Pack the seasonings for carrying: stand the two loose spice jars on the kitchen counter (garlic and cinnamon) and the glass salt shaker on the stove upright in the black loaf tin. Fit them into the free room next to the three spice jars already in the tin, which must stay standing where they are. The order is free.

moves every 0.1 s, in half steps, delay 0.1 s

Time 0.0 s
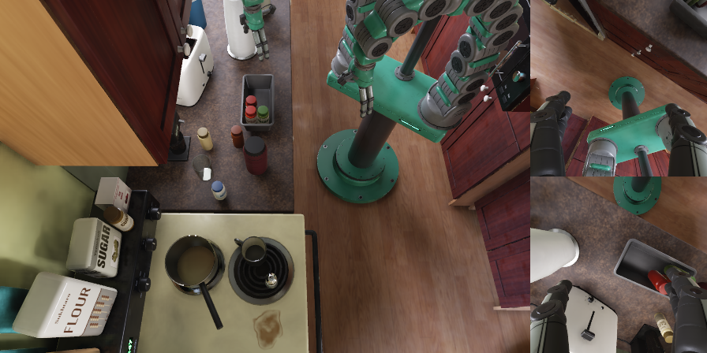C565 R484727489500600500546500411126t500425646i512574647m488574647e542644509 L565722424500600500454500589126t500575645i512426647m488426647e625644442

hold
R493504488499500502500t500506500i500494500m500494500
R483508472498502503500t500512500i500489500m500489500
R468512450498502506500t500511500i500489500m500489500
R458516429496502509500t500509499i500490499m500490499
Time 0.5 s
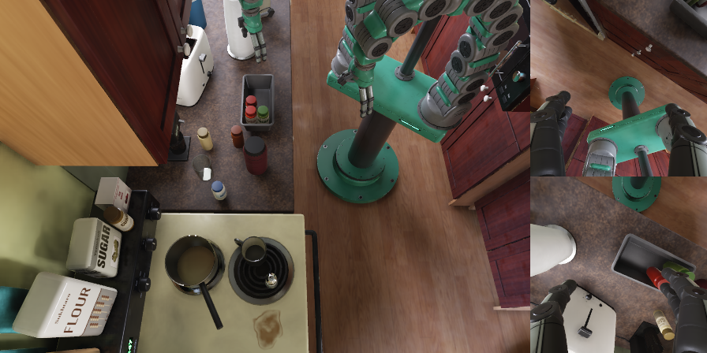C565 R481728485498600499545500411114t500434646i512565647m488565647e541645507 L565722424500600500454500589126t500575645i512426647m488426647e625644442

R453518419494504513500t500507500i500489500m500489500
R450518416494504513500t500506500i500489500m500489500
R448520412494504513500t500506500i500488500m500488500
R448522412493504514500t500506500i500489500m500489500
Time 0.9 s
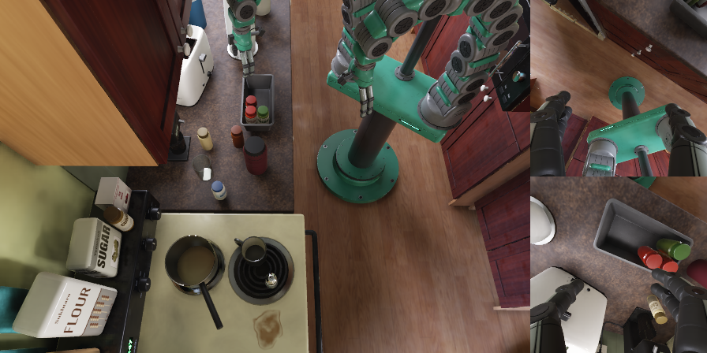C565 R470732468491599496543501410091t500443646i512552647m488552647e534649497 L565722424500600500454500589126t500575645i512426647m488426647e625644442

R449520414493504514500t500507500i500489500m500489500
R448520412493504514500t500508500i500490500m500490500
R446520411493504514500t500509500i500495500m500495500
R448520412493504514500t500509500i500496500m500496500
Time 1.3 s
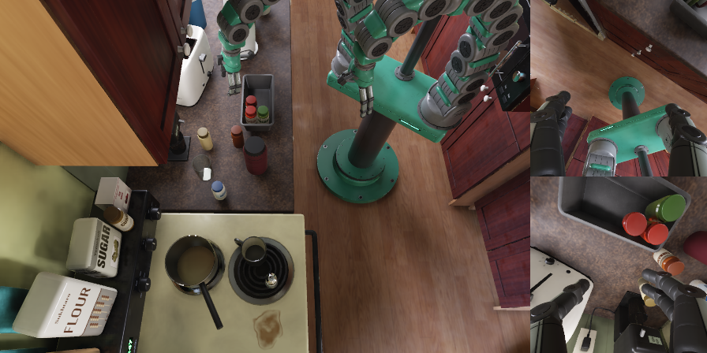C565 R459737448481598493540501408070t500452646i512539647m488539647e527655484 L565722424500600500454500589126t500575645i512426647m488426647e625644442

R449522411493504514500t500509500
R448520412493504514500t500501499i500495499m500495499
R448520415493504514500t500512498i500488498m500488498
R451520419494504513500t500501500i500499500m500499500
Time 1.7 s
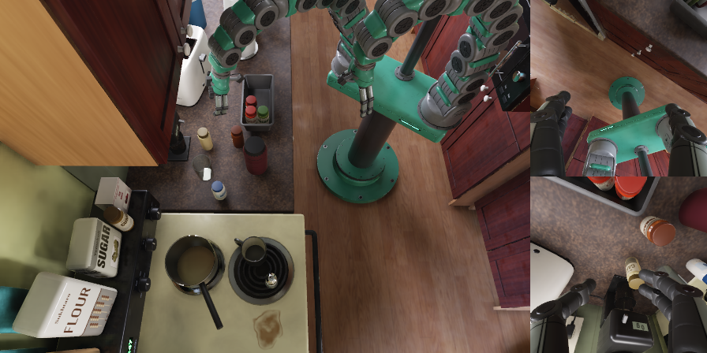C565 R447741430473596490537501407058t500460645i512535646m488535646e520663472 L565722424500600500454500589126t500575645i512426647m488426647e625644442

R458514429494504513500t500502501i500504501m500504501
R469514448494502508500t500498501i500506501m500506501
R481504471496502507500
R492502487
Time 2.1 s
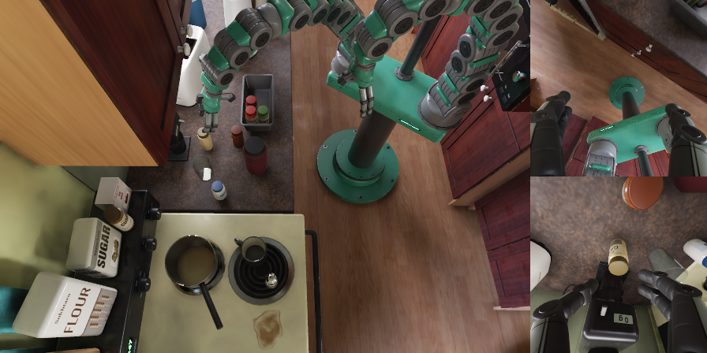C565 R439744415465593487534500406055t500463646i512536647m488536647e514672462 L565722424500600500454500589126t500575645i512426647m488426647e625644442

hold
hold
R499504502
R496520502500498500500
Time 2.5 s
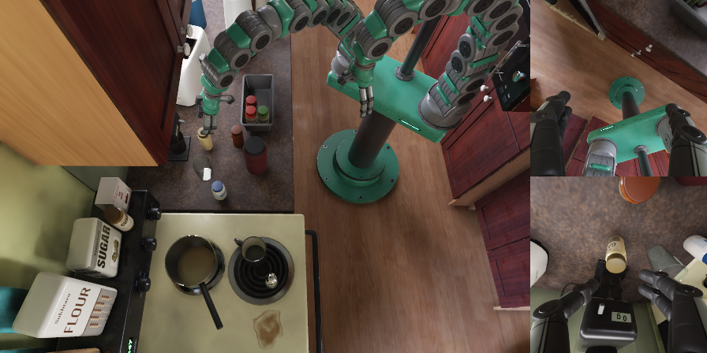C565 R439745415465593487534500406056t500463646i512536647m488536647e514672461 L565722424500600500454500589126t500575645i512426647m488426647e625644442

R493538503
R492546502
R492548502t500503500i500497500m500497500
R493546500t500505500i500495500m500495500
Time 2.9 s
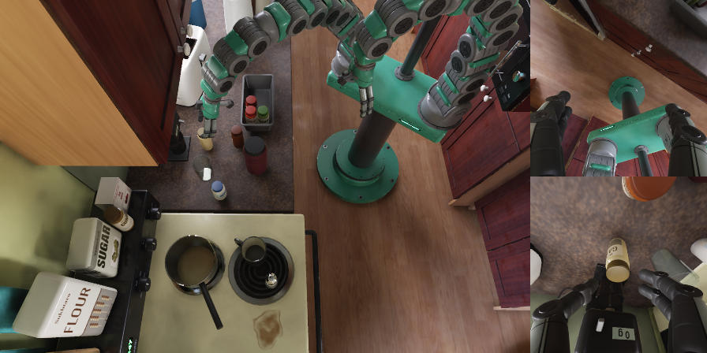C565 R437754416465593487535500406055t500463646i512535647m488535647e512675461 L565722424500600500454500589126t500575645i512426647m488426647e625644442

R494538498t500505500i500495500m500495500
R496522499t500506500i500495500m500495500
Rt500506500i500495500m500495500
Rt500506500i500495500m500495500
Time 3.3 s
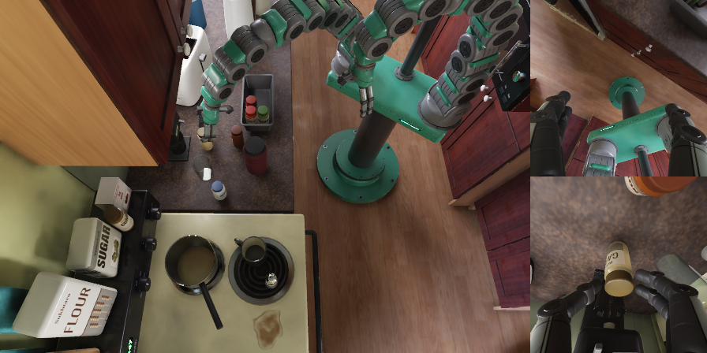C565 R436759415465593487535500406042t500470646i512529647m488529647e510678460 L565722424500600500454500589126t500575645i512426647m488426647e625644442

Rt500506500i500495500m500495500
Rt500501500i500495500m500499500
Rt500503499i500499499m500498499
Rt500508498i500496499m500494499
Rt500513496i500492498m500491498
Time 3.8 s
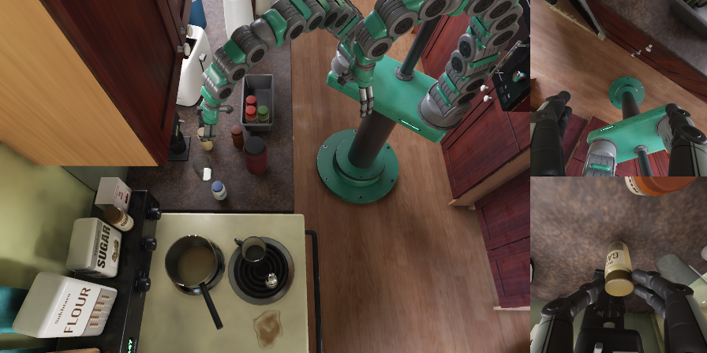C565 R436759415465593487535500406038t500472646i512527647m488528647e511678460 L565722424500600500454500589126t500575645i512426647m488426647e625644442

R502496501t500515495i500489497m500488497
R503478502
R509458508
R519446529
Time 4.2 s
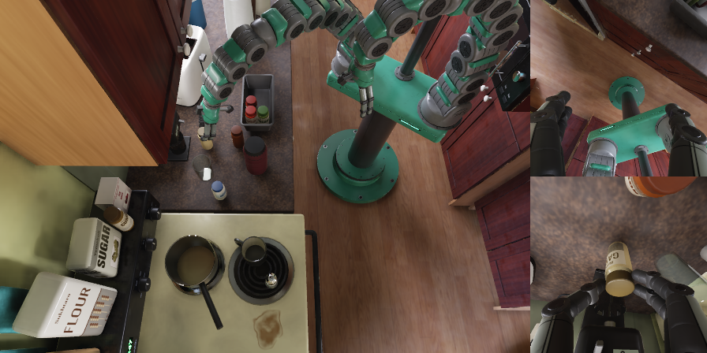C565 R436757416465593487535500406036t500474645i512526647m488528647e511677460 L565722424500600500454500589126t500575645i512426647m488426647e625644442

R529442553m500488497
R538448573e553446547
R545462585
R549470593503502499500
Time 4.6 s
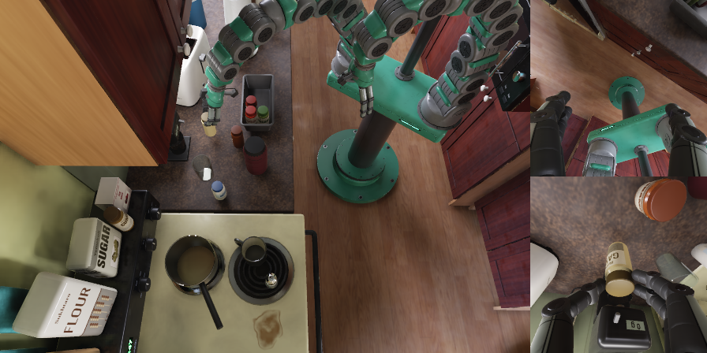C565 R443745429464592487535500406035t500474645i512526647m488528647e523664471 L565722424500600500454500589126t500575645i512426647m488426647e625644442

R554472589501502498500
R556470585
R562474584501502498500
R567476580
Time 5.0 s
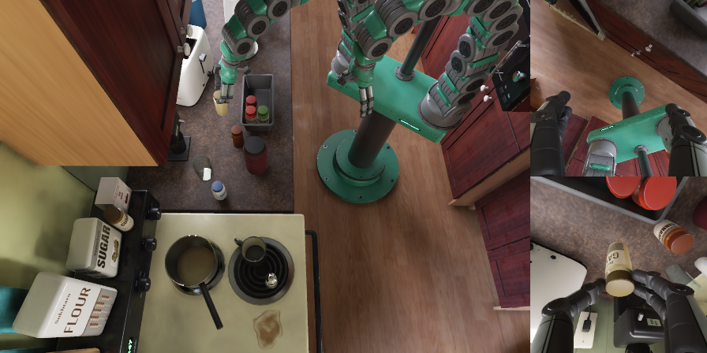C565 R455739447464592486534499406035t500474645i512526647m488528647e536655485 L565722424500600500454500589126t500575645i512426647m488426647e625644442

R571474578
R572478576502502497500
R573474575
R575478571501502498500
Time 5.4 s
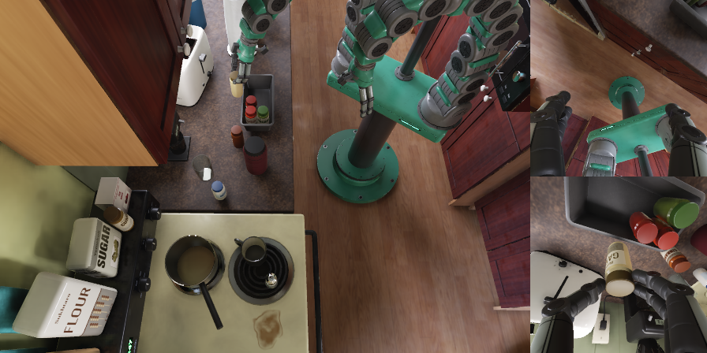C565 R469735462464592487533500406035t500474645i512526647m488528647e548649495 L565722424500600500454500589126t500575645i512426647m488426647e625644442

R569480565e576482545
R557484552e560488533
R539488535e539492524
R519492518e520496513
